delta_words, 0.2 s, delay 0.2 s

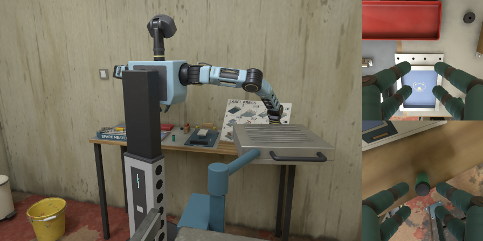R 529 524 1405, 0 100 0, 69 0 -72, 33, tips 19 -25 131, 19 25 131, -19 25 131, -19 -24 131. L -145 396 1885, 0 100 0, 96 0 -27, 29, tips 19 22 131, 19 -23 131, -19 -23 131, -19 22 131. Base. Camera 1426, 0 25 97, 100 2 0

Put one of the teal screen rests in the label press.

R down 8 tipaway 0 open 1t500500500i500500500m500500500r500501499 L right 0 tipaway 0 open 1t500500500i500500500m500501500r500500500 B500500500
